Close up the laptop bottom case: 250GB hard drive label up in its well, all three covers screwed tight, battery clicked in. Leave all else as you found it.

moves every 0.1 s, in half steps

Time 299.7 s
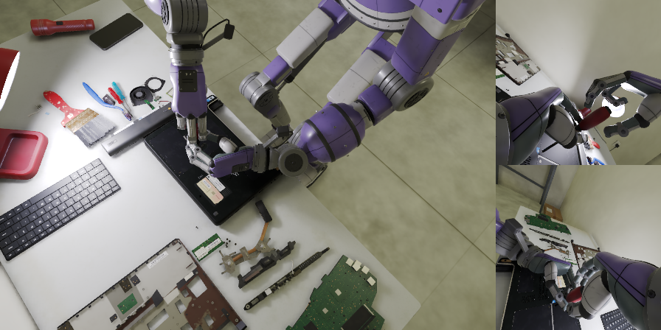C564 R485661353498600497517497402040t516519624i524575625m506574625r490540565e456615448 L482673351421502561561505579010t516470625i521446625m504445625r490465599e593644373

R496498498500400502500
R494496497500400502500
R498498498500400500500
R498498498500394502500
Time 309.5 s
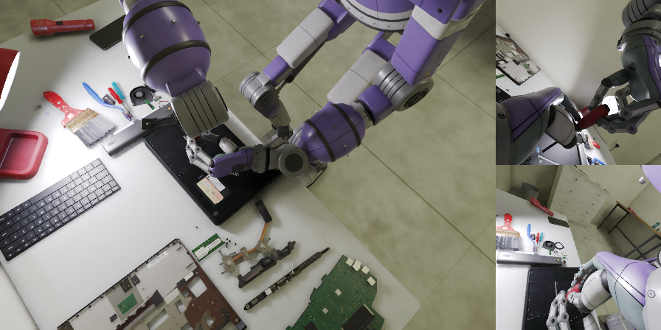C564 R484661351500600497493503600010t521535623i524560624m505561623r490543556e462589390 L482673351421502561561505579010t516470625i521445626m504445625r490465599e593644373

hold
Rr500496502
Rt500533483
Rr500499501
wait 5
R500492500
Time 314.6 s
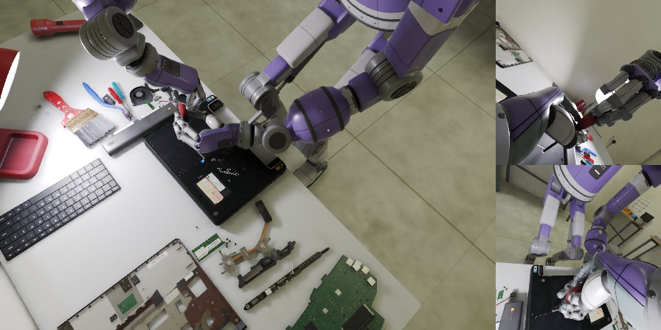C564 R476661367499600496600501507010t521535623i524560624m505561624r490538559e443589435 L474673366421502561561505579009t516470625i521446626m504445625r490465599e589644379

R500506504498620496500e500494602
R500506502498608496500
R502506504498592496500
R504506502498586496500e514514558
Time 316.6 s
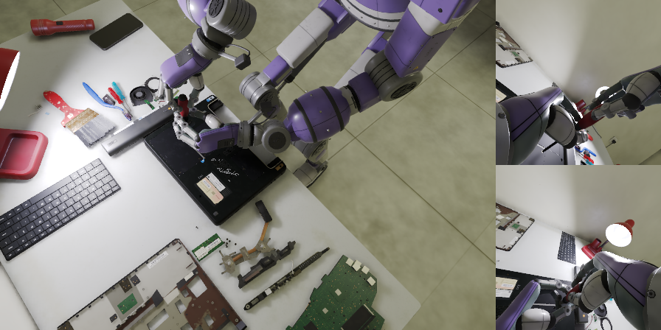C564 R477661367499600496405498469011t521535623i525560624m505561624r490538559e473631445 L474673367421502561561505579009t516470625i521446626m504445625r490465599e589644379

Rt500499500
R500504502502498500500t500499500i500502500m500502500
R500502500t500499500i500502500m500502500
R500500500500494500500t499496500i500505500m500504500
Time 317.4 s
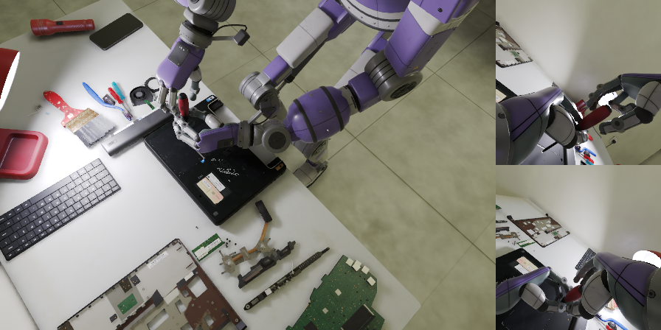C564 R476660367499600497442496418039t517520624i524573625m506574625r490539564e463620457 L474673367421502561561505579009t516470625i521446626m504445625r490465599e589644379

R499494506500382502500e438396560
R500496504500388502500t499500500
R498496502500396502500
R496496500498406500500
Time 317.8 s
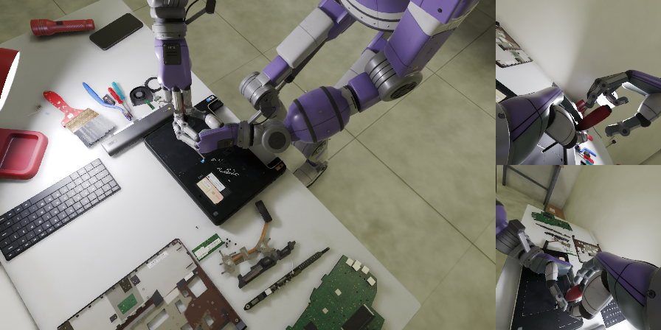C564 R476660368499600497510497401040t515519624i523574625m506574625r490540566e452601464 L474673367421502561561505579009t516470625i521446626m504445625r490465599e589644379

R496498498500414500500e465446466
R496498498500412502500
R498498498500412502500
R500498498500408502500
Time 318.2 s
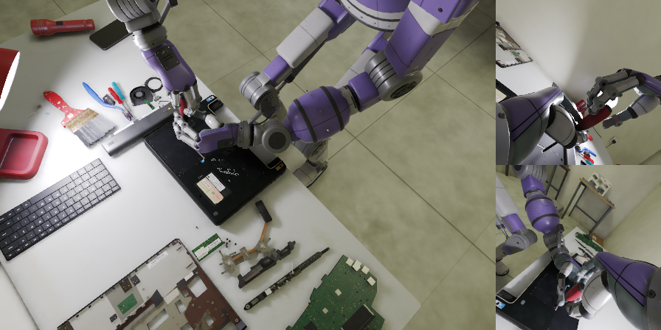C564 R476660368499600496573498432040t515519624i523574625m506574625r490540566e446594456 L474673367421502561561505579009t516470625i521446626m504445625r490465599e589644379

R500498498500396502500
R500498498502386504500e492504401
R500500498502380504500
R500498496502378504500
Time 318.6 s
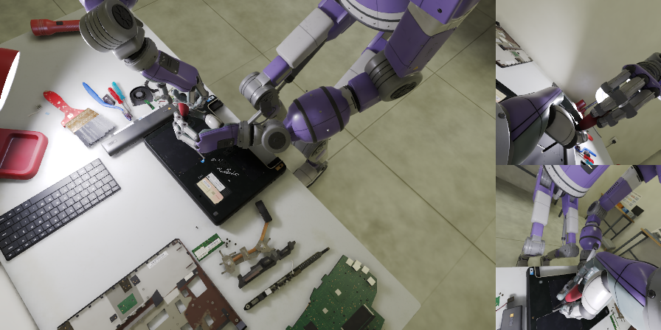C564 R476660368500600495600501508040t515519624i523574625m506574625r490540566e445595438 L474673366421502561561505579009t516470625i521446626m504445625r490465599e589644379

R500498498502376504500e511490387
R500498498503376506500e515474391
R500500498503378506500
R502500498501378506500e523478416
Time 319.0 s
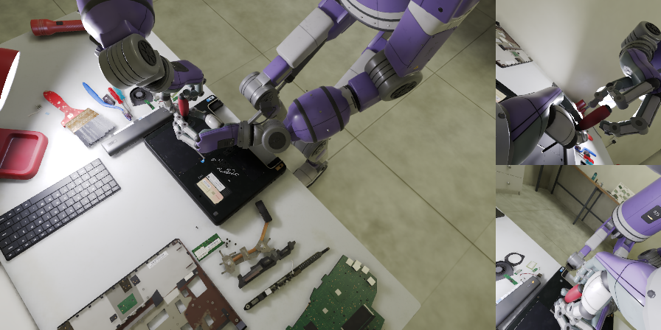C564 R476660367501600496557503582040t515519624i523574625m506574625r490540566e448592416 L474673367421502561561505579009t516470625i521446626m504445625r490465599e589644379

R502500498501378506500e518464425
R500498500501388508500e514456437
R500498500501422506500
R500498500502464502500
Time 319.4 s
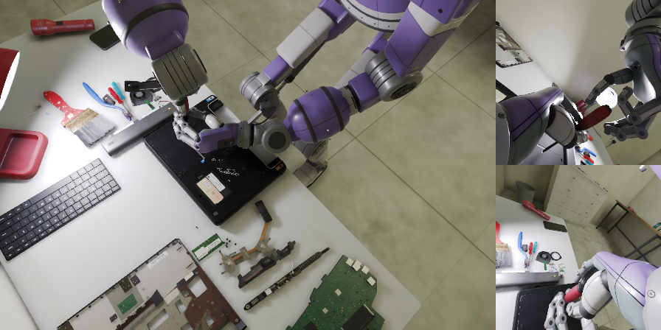C564 R476660367500600496493504600040t515519624i523574625m506574625r490540566e451585404 L474673367421502561561505579009t516470625i521446626m504445625r490465599e589644379

hold
hold
R500500500500500500500t500501500
R500500496t500506500i500494500m500494500
R503500494t500512500i500488500m500489500
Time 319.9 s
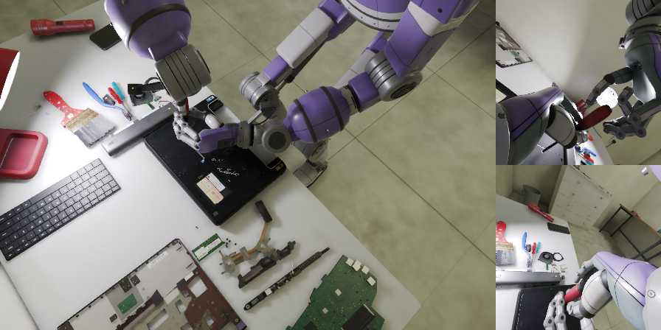C564 R476659367500600497490503599033t515523624i524571625m506571625r490540566e451585403 L474673367421502561561505579009t516470625i521446626m504445625r490465599e589644379

R503500494t500512500i500488500m500488500
R502500496500502500500t500505499i500498499m500498499
Rt501518494i499492497m500492497r500500498
R500502498t503531486i498485494m499486493r500500497
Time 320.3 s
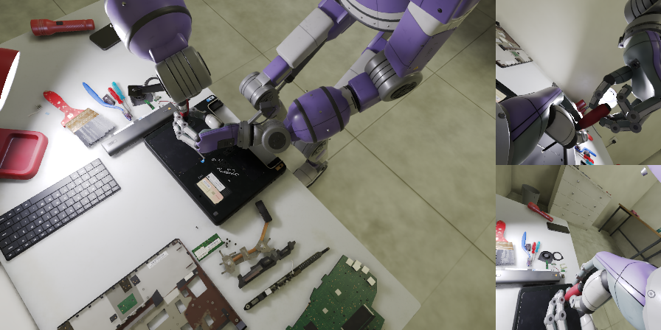C564 R476660366500600497491503600014t515534623i524564625m506563624r490540565e451585403 L474673366421502561561505579009t516470625i521446626m504445625r490465599e589644379

Rt503527488i498485495
R500502500500502500500t503526489i498484495r500500497
Rt503526489r500500497 Lr501501500
R500504500t503526488i497483494
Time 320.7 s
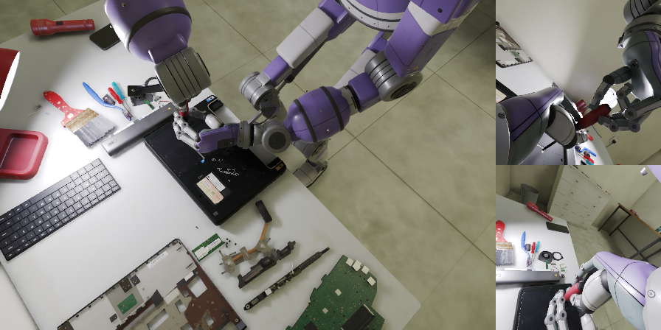C564 R476660366500600497492503600012t515535623i525563625m505561624r490540561e451585403 L474673366421502561561505579009t516470625i521446626m504445625r490465599e589644379

Rt504529486i496482493m500487494r500501497
R500506500t504532484i496480492m500485493
R500506500500502500500t504534482i496478491m500484492r500501497 Lr499499500
R502508500
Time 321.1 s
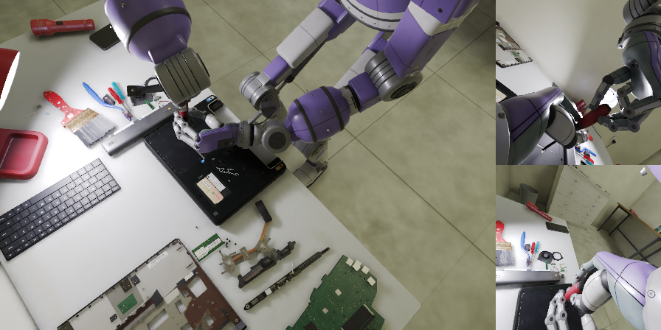C564 R476660366499600497493503600011t516535623i523563625m505561624r490542557e452585403 L474673367421502561561505579009t516470625i521446626m504445625r491466599e589644379

Rt504533483i497479492m500485493r500501498
Rt504532484
Rt504531485r500501499
Rt503529486i496481493m500486494
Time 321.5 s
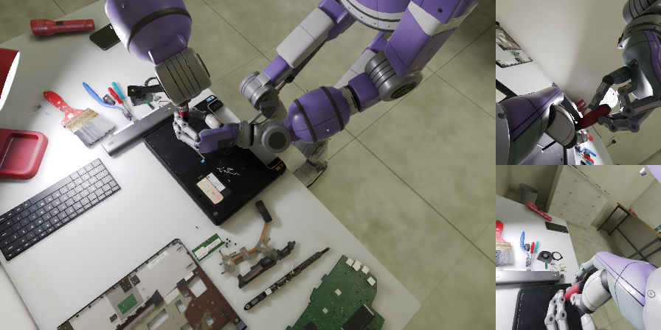C564 R476660366499600497493503600011t516535623i525563625m506561624r490543556e452586402 L474673367421502561561505579009t516470625i521446626m504445625r490465599e589644379

Rr500496502
hold
Rr500496502
Rm499486493
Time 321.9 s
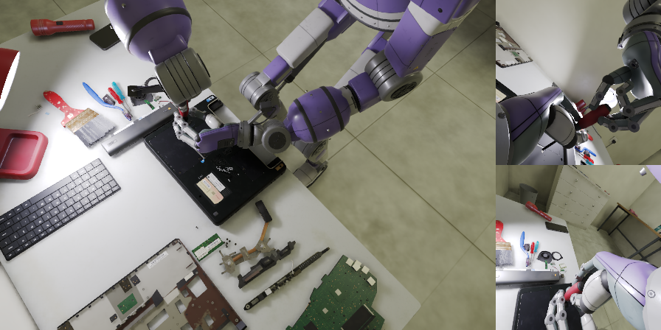C564 R477660366500600497493503600012t516535623i524563625m507561624r490538558e452586402 L474673367421502561561505579009t516470625i521446626m504445625r490465599e589644379

Lr501501500
hold
Lr501501501
hold
Lr500499501
Lr499498500
Lr498497500
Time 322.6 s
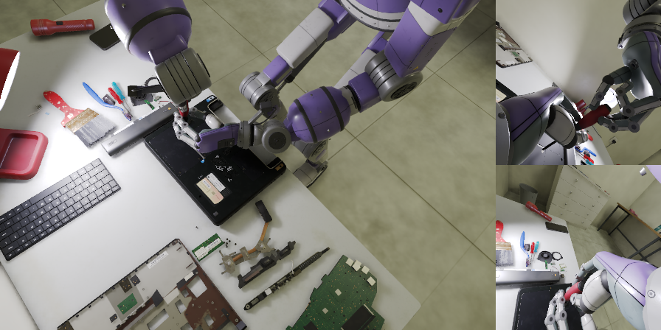C564 R476660366499600497493503600012t516535623i524563625m506561624r490538558e452586402 L474673366421502561561505579009t516470625i521446626m504445625r491466599e589644379

Lr498497499
hold
R500506500 Lr500501500
R500502500 Lr501502501
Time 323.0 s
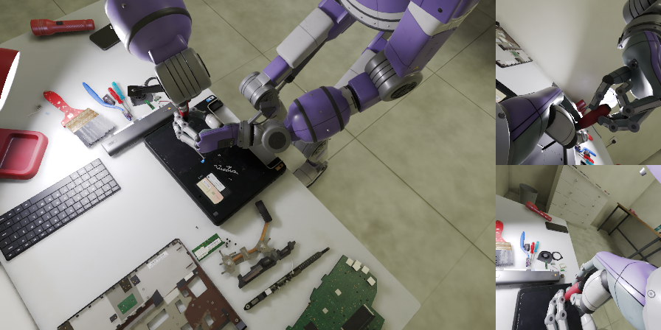C564 R477660366499600497493503600012t516535623i524563625m506561624r490538558e452586402 L474673367421502561561505579009t516470625i521446626m504445625r489464599e589644379

R500496500
R500492500 Lr502502500
R500490500 Lr502502500
Lr501501500
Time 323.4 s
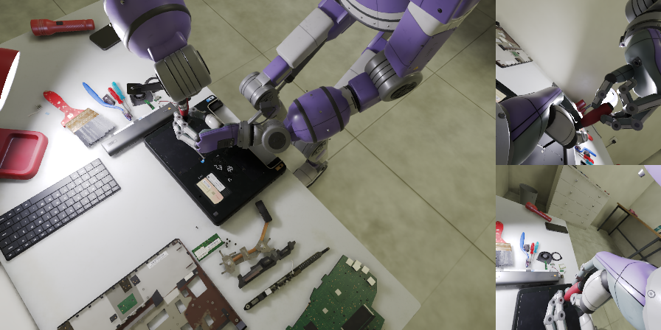C564 R477658366500600497493503600012t516535623i524564625m506561624r490538558e451585403 L474673367421502561561505579009t516470625i521446626m504445625r492466599e589644379

R498498500 Lr499500500
Lr499499500
hold
hold
R502500504 L500500504
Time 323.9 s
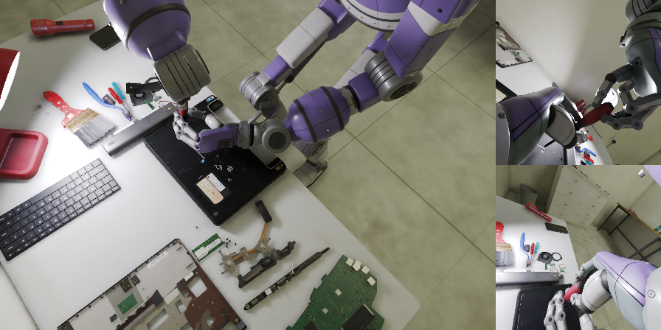C564 R476658366500600497493503600012t516535623i524564625m506561624r490538558e451585403 L474673367421502561561505579009t516470625i521446626m504445625r491466599e589644379

R501500508 L501500508
hold
L500500502
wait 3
R500502500
